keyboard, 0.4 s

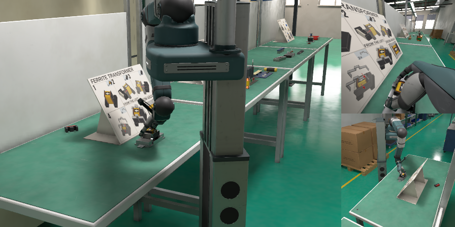R -105 562 1693, -57 77 28, 44 0 90, 39, tips 15 11 124, 15 84 126, 6 45 63. Base. Camera 608, 0 28 96, 100 0 0

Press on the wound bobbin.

> z8 thumb 0 -4 0 index 0 4 0 middle 0 -1 12
